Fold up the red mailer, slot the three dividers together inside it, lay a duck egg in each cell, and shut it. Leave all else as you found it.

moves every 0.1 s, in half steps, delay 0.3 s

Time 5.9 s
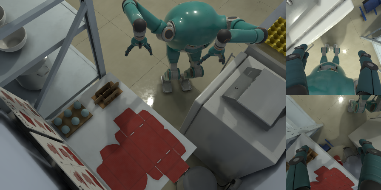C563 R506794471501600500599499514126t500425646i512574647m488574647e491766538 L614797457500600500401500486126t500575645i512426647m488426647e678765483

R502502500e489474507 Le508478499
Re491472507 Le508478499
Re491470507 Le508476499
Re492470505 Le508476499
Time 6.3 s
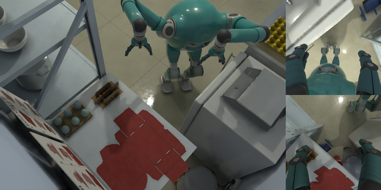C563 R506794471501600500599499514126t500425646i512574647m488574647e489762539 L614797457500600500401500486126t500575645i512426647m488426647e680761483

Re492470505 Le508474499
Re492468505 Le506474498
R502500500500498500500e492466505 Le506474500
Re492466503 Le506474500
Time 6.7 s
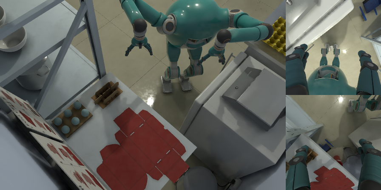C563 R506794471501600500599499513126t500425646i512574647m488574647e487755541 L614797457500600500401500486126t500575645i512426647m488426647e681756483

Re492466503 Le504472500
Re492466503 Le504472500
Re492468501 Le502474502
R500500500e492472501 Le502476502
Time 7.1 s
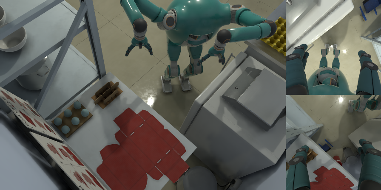C563 R506794471501600500599499514126t500425646i512574647m488574647e485748541 L614797457500600500401500486126t500575645i512426647m488426647e683750483

Re492474501 L500498498e500478502
Re494478502 Le500480502
R500498500e494482502 Le500484502
Re496486502 Le500488502
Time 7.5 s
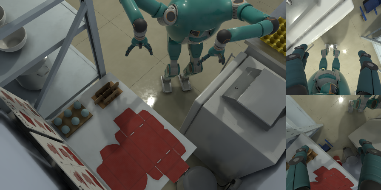C563 R506794471501600500599499514126t500425646i512574647m488574647e484741542 L614797457500600500401500486126t500575645i512426647m488426647e683744483

L500496500
R500498500e498494502 Le500494502
Re498496502
hold
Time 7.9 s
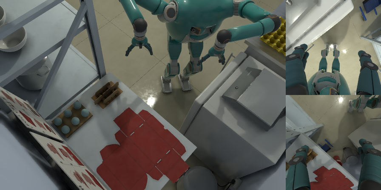C563 R506794471501600500599499514126t500425646i512574647m488574647e482737542 L614797457500600500401500486126t500575645i512426647m488426647e683741484

hold
hold
hold
hold
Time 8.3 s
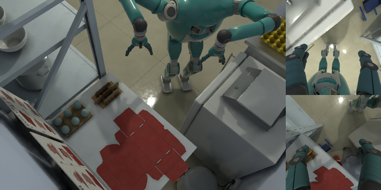C563 R506794471501600500599499514126t500425646i512574647m488574647e482736541 L614797457500600501401500486126t500575645i512426647m488426647e683740484

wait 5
B503499495
B509498485
B517496472
B525494461
B532492450
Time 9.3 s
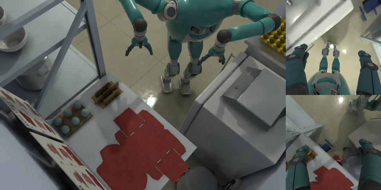C563 R506794471501600500599499513126t500425646i512574647m488574647e482736542 L613797456500600500401500486126t500575645i512426647m488426647e683740483

B537490441
B541489433
B545488427
B546487424
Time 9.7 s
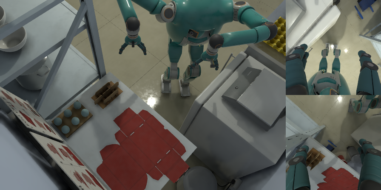C563 R495794473501600500600499502126t500425646i512574647m488574647e479736546 L600797446500600500400500498126t500575645i512426647m488426647e672740465

R500500498500500500500 B547486424
B547486424
B545487427
B541489433
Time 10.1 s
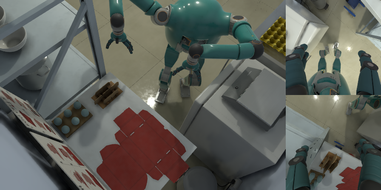C563 R474794479501600500598499481126t500425646i512574647m488574647e474736554 L571797431500600501402500519126t500575645i512426647m488426647e645740434

B537490439
B532492448
B526493458
B519495470
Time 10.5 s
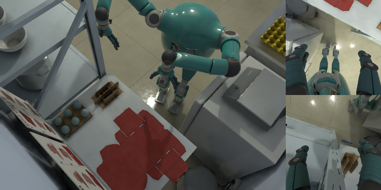C563 R454794490501600499592499460126t500425646i512574647m488574647e471736563 L538797422500600501408500540126t500575645i512426647m488426647e611740409

B511497482
hold
hold
hold
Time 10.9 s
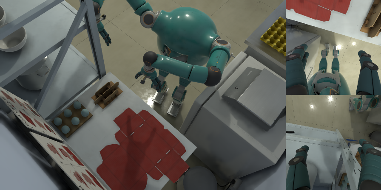C563 R443794499501600499585499448126t500425646i512574647m488574647e470736569 L517797420501600501414500552126t500575645i512426647m488426647e589740397

hold
R498502500
hold
hold
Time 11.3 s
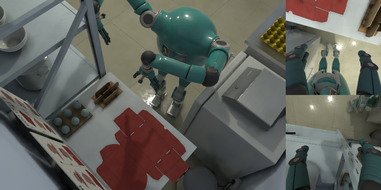C563 R443794500500600499585499447126t500425646i512574647m488574647e470736570 L516796421500600500415500553126t500575645i512426647m488426647e587740397

R515500489500486500500t500501500i500499500m500499500 L505506480500502500500
R530502476498468500500t500510500i500490500m500490500 L509514454498504502500
R547502461498450500500t500512500i500488500m500488500 L513522427498506502500
R559502450496438500500t500511499i500489499m500489499 L516526411498510502500
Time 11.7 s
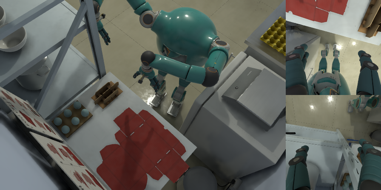C563 R443794500500600499585499447126t500425646i512574647m488574647e470736570 L516797420500600500415500553126t500575645i512426647m488426647e587740397

R566502446496432500500t500508499i500490499m500490499 L518530403498510504500
R566504446496432500500t500506500i500489500m500489500 L518530403496510504500
R566504446496430500500t500506500i500488500m500488500 L519530401496510504500
R566502446496430500500t500506500i500488499m500488499 L517528401496510502500
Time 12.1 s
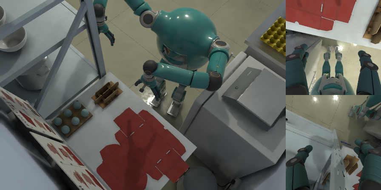C563 R452794492501600498598499479108t500437646i512561647m488561647e464740567 L519801406499600499418500557126t500575645i512426647m488426647e593744392

R566502446494432500500t500507500i500488494m500488494 L519530401496508502500
R566504446494432500500t500508500i500487489m500487489e441574398 L518530403496508504500e519520489
R566504446496432502500t500509500i500487486m500487486e453564385 L518530403496510504500
R568502446494432504500t500509496i500489490m500489490e470550378 L519528401496510504500
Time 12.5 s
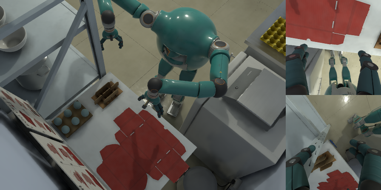C563 R467795481502600496595499531086t500445646i512548646m488548646e451751555 L523807385496600497422499563126t500575645i512426647m488426647e599750387

R568502446494432504500t500509492i500490495m500490495e483528391 L519530401496510502500
R563504450494434502500t500509488i500491498m500491498e498508404 L516526405496510502500
R551504461496448502500t500512487i500494499m500494499e502496432 L513524429496508502500
R532502474498466502500t500510491i500494499m500494499e503496456 L509516454
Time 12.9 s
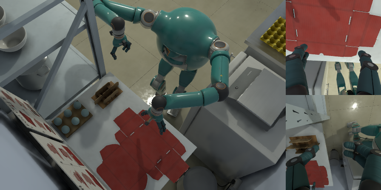C563 R481796469504600493568503573059t500455645i512531632m488531632e441765531 L526814363494600495427499568126t500575645i512426647m488426647e602756385

R515498489498484500500t500508496i500495500m500495500e503498478 L503502478
Rt500506499 L500502494
R500500500t500505500
R500500500500500500500t500507500
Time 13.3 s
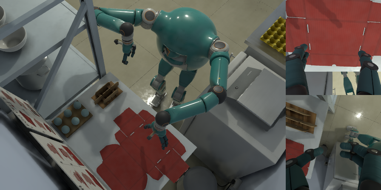C563 R491796460504600492534506594036t500469630i512522631m488522631e441765515 L529819347493600493431500572126t500575645i512426647m488426647e601760384

hold
Rt500505500
Rt500501499i500497499m500497499e501480512
Rt500501500i500499500m500499500e504462524 Le500494502
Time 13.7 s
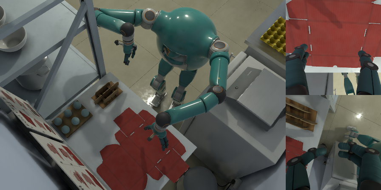C563 R492796460505600492533506594025t500476629i512519631m488519631e441766514 L529819346493599493431500572126t500575645i512426647m488426647e601761384

Re506456528
Ri500501500m500501500e509460523
Re508460525
Re509464521
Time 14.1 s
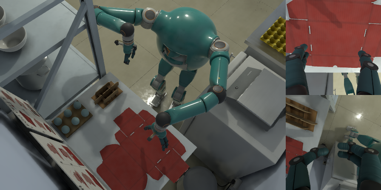C563 R492796460505600492533506594020t500480629i512517630m488517630e441762516 L529819346492599493431500572126t500575645i512426647m488426647e601760384

Re509468519
R498500502e511468517
Re511470515
R500500500e511472513
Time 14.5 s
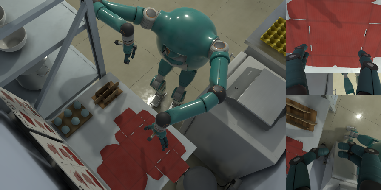C563 R492796460505599491533506594021t500480629i512518630m488518630e443753521 L530819346493599493431500572126t500575645i512426647m488426647e601760384

Re511472513
Re511474511
Re511474509
Re511476509
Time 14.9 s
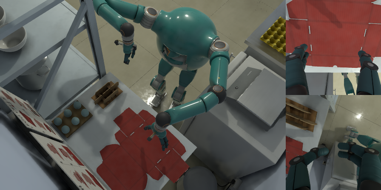C563 R492796460505599491533506594021t500480629i512518630m488518630e445747525 L529819346493599493431500572126t500575645i512426647m488426647e601760384

hold
hold
R498500502
hold
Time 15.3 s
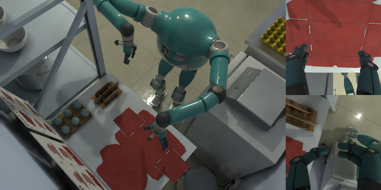C563 R492796460506599491533507594021t500480629i512518630m488518630e448741527 L530819346493599493431500572126t500575645i512426647m488426647e601760384

R500500500
R506500494500496502500 L502504500
R523496483500488502500 L506520504
R544492467500478500500 L509538509
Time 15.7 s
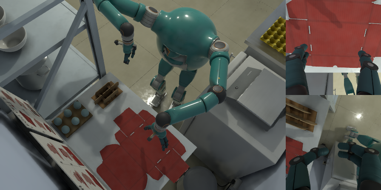C563 R492796460506599491533507594021t500480629i512518630m488518630e448741527 L529819346493599493431500572126t500575645i512426647m488426647e601760384

R565488450500468500500 L513552511
R582484439500460502500e533464398 L515556511
R589482434498458502500e543464395 L515550509
R589484432498458502500e549472397 L509538509
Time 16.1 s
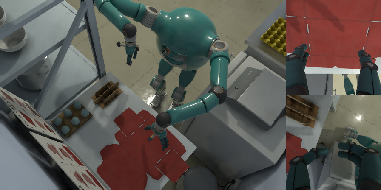C563 R497795457506599491524507597021t500480629i512518630m488518630e449739521 L531823348493599493431500572126t500575645i512426647m488426647e603762383

R585486429498456500500e551484401 L504528504
R575488423496456500500e552494407 L502522500
R556496409496456500500e550508413 L500516500
R537502398496456500500 L502510502
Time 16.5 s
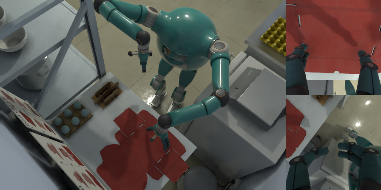C563 R515792442507600493494508600021t500480629i512518630m488518630e458732498 L533833350493599493431500572126t500575645i512426647m488426647e606766382

R521508391496458500500 L511506511
R513508399496460502500 L523504518500502500500
R507508422498470502500 L536504528
R505504452498482500500 L546504537500502500500m500502501
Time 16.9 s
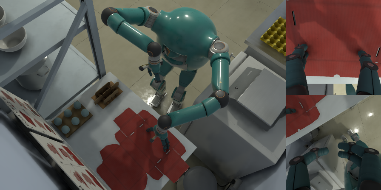C563 R528791423509599493461510592021t500480629i512518630m488518630e469733478 L534837350493599493431500572126t500575645i512426647m488425646e607767382

R501500478496492500500 L552504539500504500500
L552504539502504500500
L552504539
R500500500500500500500 L552504539502502500500
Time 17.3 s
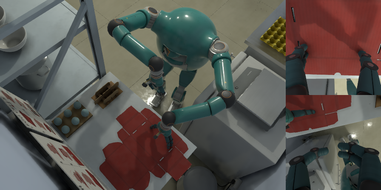C563 R530792406511599494442511580021t500480629i512518630m488518630e476739466 L540837355492599492432501573126t500576645i512426647m488425646e615765381

L550506539502504500500m500503501
L546506537t500499501
L536506528502502498500
L525506520
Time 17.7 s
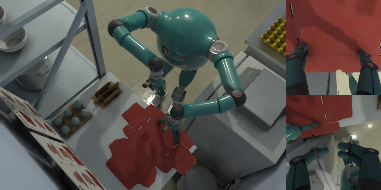C563 R530792405511599493441512580021t500480629i512518630m488518630e476739466 L551837364491599492434500575126t500576645i512426647m488425646e628763382

L513506509t500498500m500503501
hold
L504506502m500504501
Lt500498501m500504502
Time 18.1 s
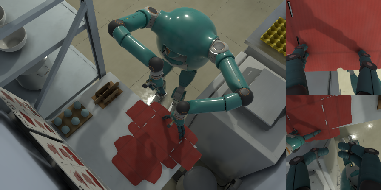C563 R530792406511599493441512580021t500480629i512518630m488518630e476739466 L558837369492599492435500576126t500576646i512426647m488425646e635762383

Re504490502
Re511472509
Re517460515 Lt500498501
Re521458515
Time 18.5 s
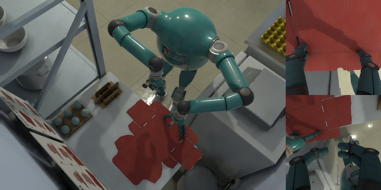C563 R530792406511599493441512580021t500480629i512518630m488518630e476739466 L558837370492599492435500576126t500576645i512426647m488425646e635762383

R498500500e523460514
Re525460516 Lt500498501
Re525466512 Lm500504502
R500500500 Lt500497501
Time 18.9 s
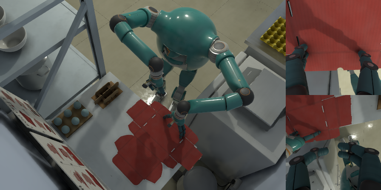C563 R530792405511599493441512580021t500480629i512518630m488518630e480732469 L558837370492599492435501576126t500575645i512426647m488425646e635762383

Lm500505502
hold
Lm500505501
hold
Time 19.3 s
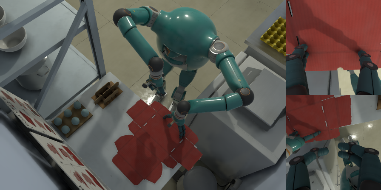C563 R530792405511599493441512580021t500480629i512518630m488518630e484725471 L558837370492599493435500576126t500575646i512426647m488426647e635762383

R496502498 L502502500
R482514493500498502500 L502490500t500498501
R467528486 L502478500
R449544477500496502500 L498466500500500502500t500501500m500500501
R434556470498494502500e474532492 L492462499498500502500m500497499
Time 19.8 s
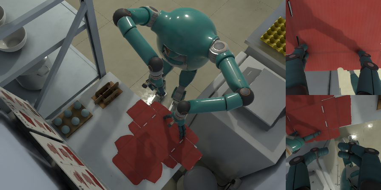C563 R530792405511599493441512580021t500480629i512518630m488518630e484725471 L558837370492599493435500576126t500575646i512426647m488426646e635762383

R428562467498494502500 L484462497498498502500m500497499
R428560467498494502500 L476462496m500498499
R428560469498494502500 L468466494498498502500e474486498
R434556472498494502500 L464474494e472488498
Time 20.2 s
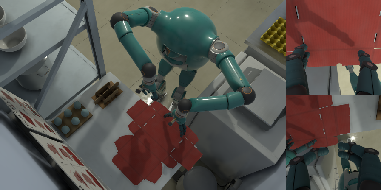C563 R519801401509599493438512578021t500480629i512518630m488518630e479731470 L558830370491599492435500576126t500574646i512426647m488428648e636760384

R449544477498496502500 L472484496e478492499
R467530484 L482490499500500502500e486496499
R484512493 L492494497
hold
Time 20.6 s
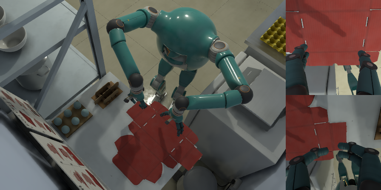C563 R504814394509599492435512575021t500480629i512518630m488518630e474740467 L552823369490599491434500575126t500575646i512426647m488427647e631757383

L498500500
hold
B501500501
B510497509
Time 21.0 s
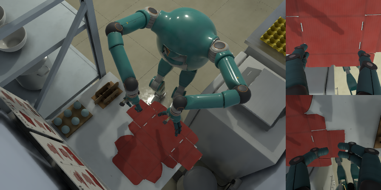C563 R499818392508599491434512574021t500480629i512518630m488518630e473743466 L549822368489599491434500575126t500575646i512426647m488427647e629757383

B522494520
L496504496 B530492526
B526493521
B513497510
